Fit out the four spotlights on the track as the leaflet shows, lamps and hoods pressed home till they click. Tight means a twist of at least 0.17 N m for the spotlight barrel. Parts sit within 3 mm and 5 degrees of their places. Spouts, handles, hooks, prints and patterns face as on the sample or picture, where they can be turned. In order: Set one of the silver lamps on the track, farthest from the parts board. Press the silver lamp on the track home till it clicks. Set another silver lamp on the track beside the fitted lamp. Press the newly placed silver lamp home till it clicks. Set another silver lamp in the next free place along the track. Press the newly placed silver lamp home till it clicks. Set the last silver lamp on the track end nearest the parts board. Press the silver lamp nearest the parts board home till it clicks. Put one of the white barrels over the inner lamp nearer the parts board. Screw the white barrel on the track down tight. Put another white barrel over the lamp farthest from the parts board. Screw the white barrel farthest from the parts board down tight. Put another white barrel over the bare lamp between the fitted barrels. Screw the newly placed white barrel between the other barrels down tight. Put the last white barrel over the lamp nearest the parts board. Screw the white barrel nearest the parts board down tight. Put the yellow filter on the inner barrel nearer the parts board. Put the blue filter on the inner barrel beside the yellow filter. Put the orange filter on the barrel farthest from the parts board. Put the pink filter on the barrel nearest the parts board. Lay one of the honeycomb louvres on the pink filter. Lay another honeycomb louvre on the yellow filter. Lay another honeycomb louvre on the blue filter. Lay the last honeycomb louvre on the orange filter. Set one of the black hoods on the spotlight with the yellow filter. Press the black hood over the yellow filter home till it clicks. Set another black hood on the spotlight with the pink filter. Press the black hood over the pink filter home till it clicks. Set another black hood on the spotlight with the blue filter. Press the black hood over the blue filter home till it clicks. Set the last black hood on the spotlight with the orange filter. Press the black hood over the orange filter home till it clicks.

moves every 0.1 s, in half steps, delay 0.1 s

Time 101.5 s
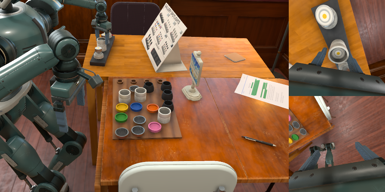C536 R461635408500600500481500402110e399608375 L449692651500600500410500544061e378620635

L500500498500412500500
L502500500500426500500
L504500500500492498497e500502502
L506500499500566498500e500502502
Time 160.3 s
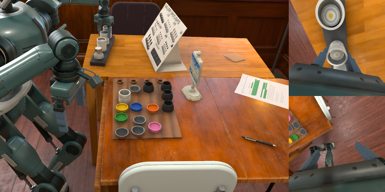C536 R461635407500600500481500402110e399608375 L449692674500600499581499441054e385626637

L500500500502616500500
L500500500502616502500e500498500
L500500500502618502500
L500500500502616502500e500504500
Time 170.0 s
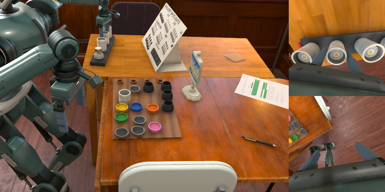C536 R461635407500600500481500402110e399608375 L449692674501600500482500402061e385625637

L500500500498404500500
L498502500500476500497
L500500500500556500500e500504500
L500500498500602500497
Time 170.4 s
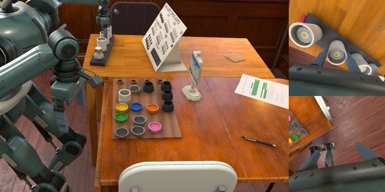C536 R461635408500600500481500402110e399608375 L449692674500600500520500402055e385625637

L500500498500610500500
L500500498500610502500
L500500498500610502500e498502498
L500500498502610500500
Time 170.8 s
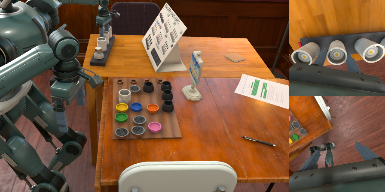C536 R461635408500600500481500402110e399608375 L449692674500600499446500416055e385625637

L500500498500610500500
L500500498500612502500
L500500498502610502500e496502498
L500500498502610500500
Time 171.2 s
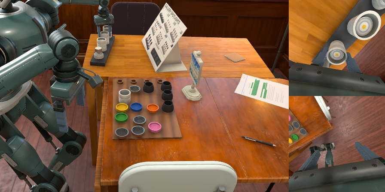C536 R461635407500600500480500402110e399608375 L449692674500600500402500479055e385624637

L500498498500610500500
L500498500500610500500
L500500500500604500500e500502500
L500500500500566500500
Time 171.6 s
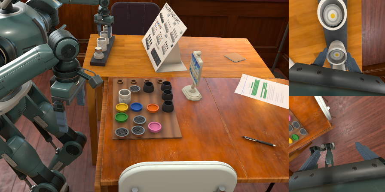C536 R461635408500600500481500402110e399608375 L449692674500600500416500554054e385624637

L502500500502528500500
L502500500502506500508
L502500500500502500500
hold
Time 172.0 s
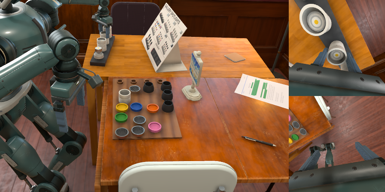C536 R461635407500600500481500402110e399608375 L449692674500600500428500570055e385624637

hold
L502500500500500500490
hold
hold
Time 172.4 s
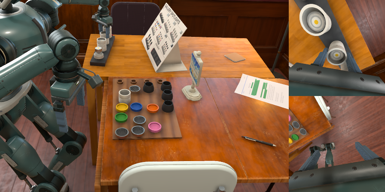C536 R461635407500600500481500402110e399608375 L449692674500600500429500570054e385624637

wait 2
L502502500
L502504500500502500500
L502506500500506500500
L502506500500508500500
L502506500500508500500
hold
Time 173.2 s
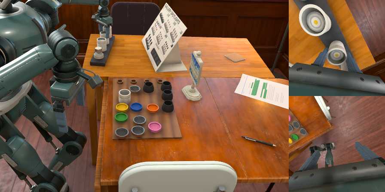C536 R460635407500600500481500402110e399608375 L449692674500600500430501571054e385624637

hold
L500504500500504500513
L502500500
L502484500
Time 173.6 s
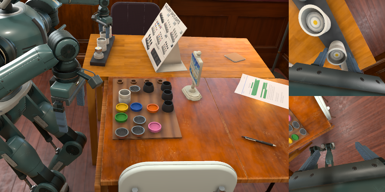C536 R461635407500600500480500402110e399608375 L449692674501600500431501572058e385624637

L500464498
L502446482500496500500
L510440459500488500500
L521458428500476500500e490502497
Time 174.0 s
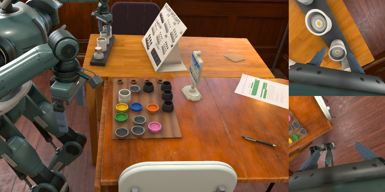C536 R461635407500600500480500402110e399608375 L450684671501600500430501571067e383623637

L527484405500466500500
L532500392498462500500
L530504393498462500500
L532504388498460500500
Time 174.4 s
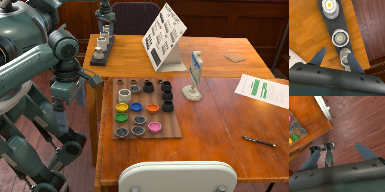C536 R461635407500600500481500402110e399608375 L455680652500600500415500553067e383623637

L532504390498460500500e523504506
L532506390498460498500e533504507
L532508390498460498500e541500508
L530510391498460500500e549496509
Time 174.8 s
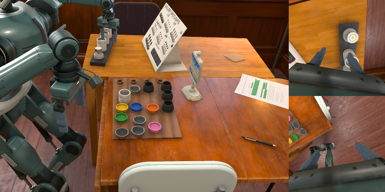C536 R461635407500600500480500402110e399608375 L462681629501600500404500527067e389623638

L532510392498460500500e561498508
L532510392498458500500e571498505
L530510393498458500500e581496502
L530510393498460498500e588494498
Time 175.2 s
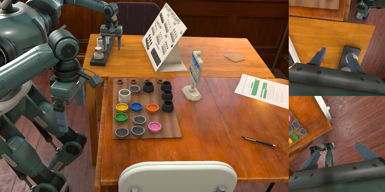C536 R461635408500600500481500402110e399608375 L468683606500600500400500498067e404622639

L530512393498460500500
L532512390498460500500
L532512390498460500500
L530510393498460498500
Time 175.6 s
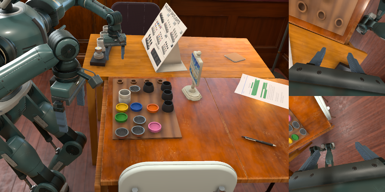C536 R461635407500600500480500402110e399608375 L475686584500600500405500470067e426621636

L530510393498460500500e610494455
L530512393498460500500e611492445
L532510390498460500500
L530510393498458500500
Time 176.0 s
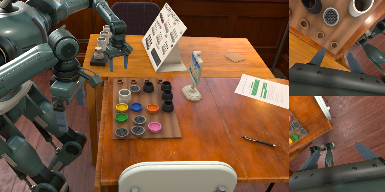C536 R461635407500600500481500402110e399608375 L481688561500600500417500445067e448620624

L530510393498460500500
L530512395498462500500
L527510403500464500500
L521508424500470498500e548500435
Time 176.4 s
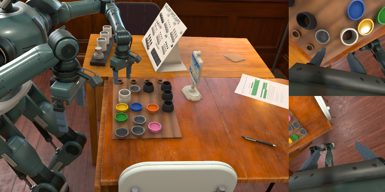C536 R461635407500600500480500402110e399608375 L487690539500600500436500423067e465623607

L513504449498480498500
L508502475498490500500
hold
hold
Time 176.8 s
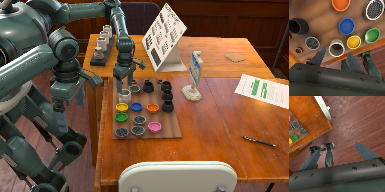C536 R461635407500600500481500402110e399608375 L490691530500600500446500416067e469622600

hold
L500500500
hold
L500502500
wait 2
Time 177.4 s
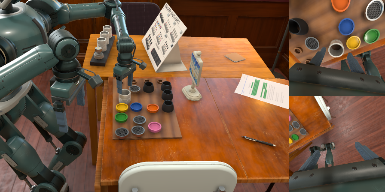C536 R461635407500600500481500402110e399608375 L490691530500600500446500416067e469622600

hold
L498512502
L498524504
L498536504502500500500
L500540502
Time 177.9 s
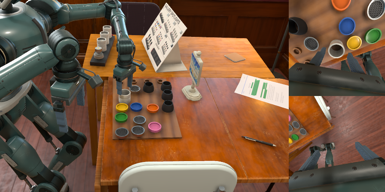C536 R461635407500600500481500402110e399608375 L490695531500600500446500416067e469624600

L500538500
L500530500
L500516500
hold
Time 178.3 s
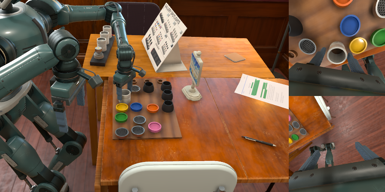C536 R461635407500600500480500402110e399608375 L490702531500600500446500416067e470628599

L500500500
hold
L500500500500500500460
L500500500500500500460
L500500500500500500460
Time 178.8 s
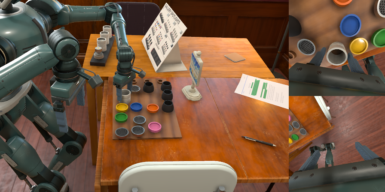C536 R461635407500600500480500402110e399608375 L490702531500600500446500416058e470628599

L500500500500500500460
L500498500500500500490
L500482500498500500490
L498462502498500500490
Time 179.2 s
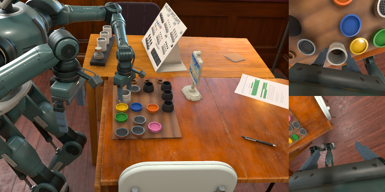C536 R461635407500600500480500402110e399608375 L490702531500600500446500416054e469627600

L496444516500496500500
L487436533500490500500
L478448562500478500500e460470560
L468468587500468500500
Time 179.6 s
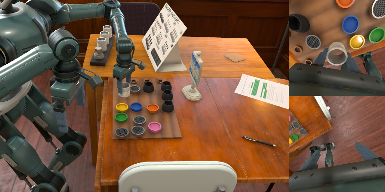C536 R461635407500600500481500402110e399608375 L488690535501600499450500413054e464622608

L465482600500464502500
L464484602500462502500
L466484602500462500500
L464484602500462500500
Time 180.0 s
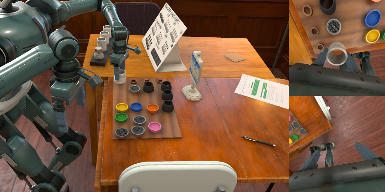C536 R461635407500600500481500402110e399608375 L481686556500600499474499403054e447620625

L464486602500462502500
L464486602502462502500
L464486602502462500500
L465484600500462500500
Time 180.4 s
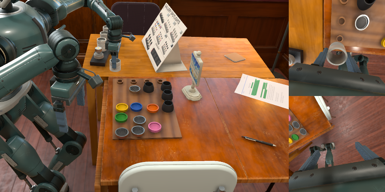C536 R461635407500600500481500402110e399608375 L473683577500600500502500400054e423621636

L466484602500462500500e387508519
L464486604502462502500e391512510
L464486604502462502500e396514504
L464486602500462500500
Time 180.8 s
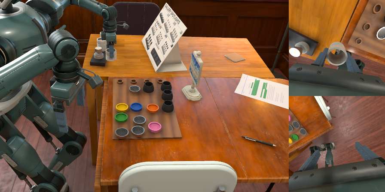C536 R461635407500600500481500402110e399608375 L465680598500600500529499404054e400623639

L464490602500462500500
L464492602502462500500
L465494600502462502500e437504488
L467494592500466502500e447510487
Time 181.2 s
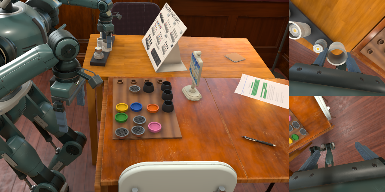C536 R461635407500600500480500402110e399608375 L458678620501600500555499416054e383623637

L475496571500474500500
L483498550502482500500
L490500525
hold
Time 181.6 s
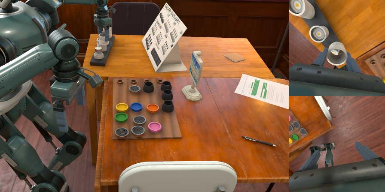C536 R461635407500600500481500402110e399608375 L453677633500600500568500427054e378624635

L500500500500500500500
hold
L500500498
L491502487
L480504478
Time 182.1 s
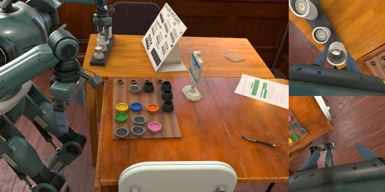C536 R461635407500600500480500402110e399608375 L452677632500600500568500427054e377624635

L471508473
L473510470
L480512478
L489512487
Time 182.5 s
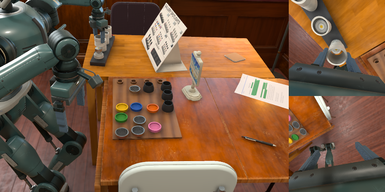C536 R461635407500600500480500402110e399608375 L447679627500600500568500427054e372624633

L493516495
L498520498e498508498
L500524500
L502528500
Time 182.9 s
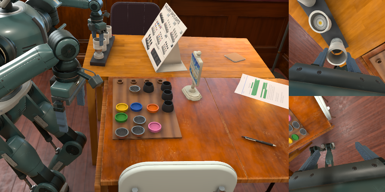C536 R461635407500600500481500402110e399607375 L446683626500600500568500427054e372625633

L500530500
L500530500
L500526500
L500518500
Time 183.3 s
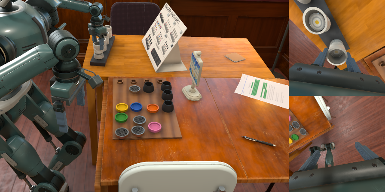C536 R461635407500600500481500402110e398607375 L446690626500600500568500427054e372625633

L500514500
L500512500
L500508498
hold
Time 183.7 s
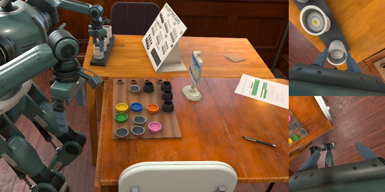C536 R460635407500600500481500402110e399607375 L446691626500600500568500427054e373624633

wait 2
L502508498498508500500
L502508498500546500500
L502508498500588500500e504492502
L502508498500612502500e506492503
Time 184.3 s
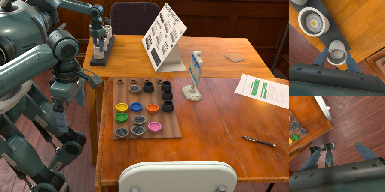C536 R460635407500600500481500402110e398607375 L446691626500600500551500414054e373623634

L502508498500616502500e504490504
L502508498500616500500e504490502
L502508498500618500500e504490502
L502508498502618500500e504492502
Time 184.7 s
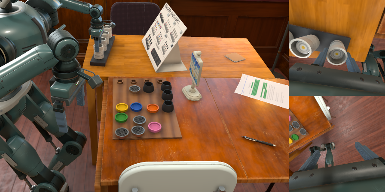C536 R460635407500600500481500402110e399607375 L446691626500600499472499404054e373621634

L502508498502618500500e504494502
L502508496502618500500e506488503
L502508496502618500500e506488501
L502508496502618500500e502490500
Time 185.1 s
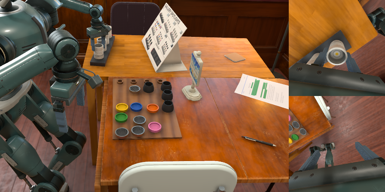C536 R460635407500600500480500402110e398607375 L446691627500600499410500456054e374619634

L502506496502618500500e506490501
L502506496500618500500e504490502
L500506496500618500500e500496500
L500506496500618500500
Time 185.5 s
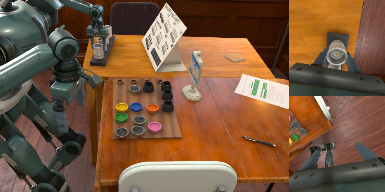C536 R460635407500600500481500402110e398607375 L446691627500600500407500537054e374618634

L500506496500618500500e506490501
L500506496500618500500e504492500
L500506496500610500500
L500506496500572500500
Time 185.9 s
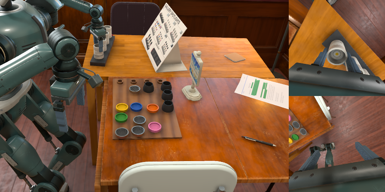C536 R460636407500600500481500402110e399608375 L446691627500600500465500594054e375616634

hold
L500506496500506500500
hold
L500506496500502500510
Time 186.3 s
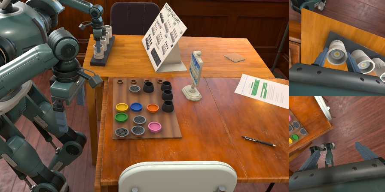C536 R461635407500600500481500402110e399608375 L446691627500600500486501599054e375615634

L500506496500500500507
hold
hold
hold
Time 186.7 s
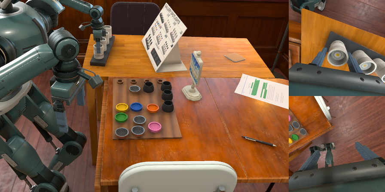C536 R461635407500600500480500402110e399608375 L446692626500600499486501599061e375615634

L500500502
L502500504500494500500
L502500502500454500500
L502500500500412500500e504502502
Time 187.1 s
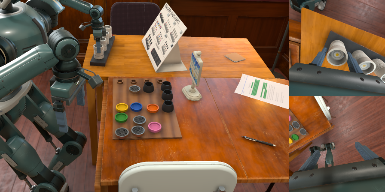C536 R461635407500600500480500402110e399608375 L446692626500600500473500596061e375615634

L500500500500390500500e500508500
L500500502500386500500
L500500500498384500500e500510500
L500498500498384500500
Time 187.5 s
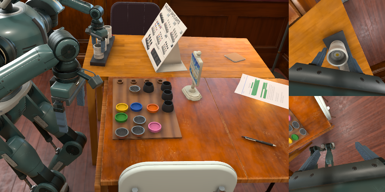C536 R461635407500600500481500402110e399608375 L447692626500600500412500547061e375616635

L500502500500384500500e498506500
L500502500500384500500
L502498500500386500500e498510500
L500498500498384500500
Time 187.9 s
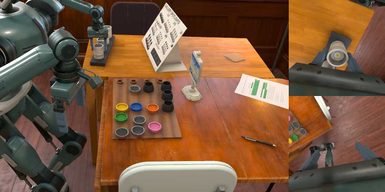C536 R461635407500600500481500402110e399608375 L447692626500600500406500467061e375618634

L498502500498384498500e498510498
L500502500500386500500
L500500500500384500500e498512500
L500500500500384500500
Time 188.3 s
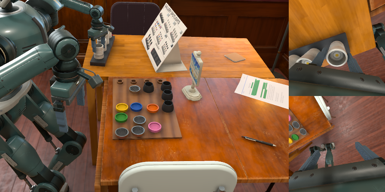C536 R461635407500600500480500402110e399608375 L447692626500600500461500408061e375619634

L500500500500384500500
L500500500500384500500e498506500
L500500500498384498500
L500500500498384498500e496514496
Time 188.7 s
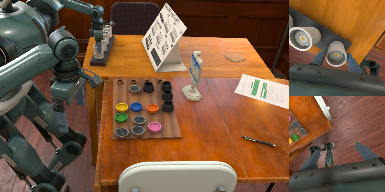C536 R461635407500600500480500402110e399608375 L446692626500600500542500409061e374621634

L500498500500384500500
L500500500500384500500e496512498
L500500500500386500500
L500500500498384498500e500512498
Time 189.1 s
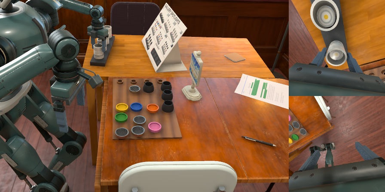C536 R461635407500600500481500402110e399608375 L446692626500600500596500470061e374623634

L500502500498384498500
L500500500500384498500e496516496
L500500500500384500500
L500500500498384500497
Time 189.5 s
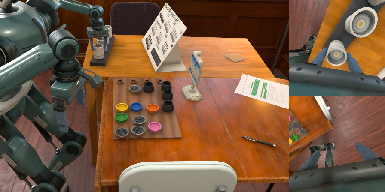C536 R461635407500600500481500402110e399607375 L447692626500600500586500551061e373625634

L500500500498384500500e500510500
L500498500500400500497
L500500500500478500500e496508498
L500500502500562500497
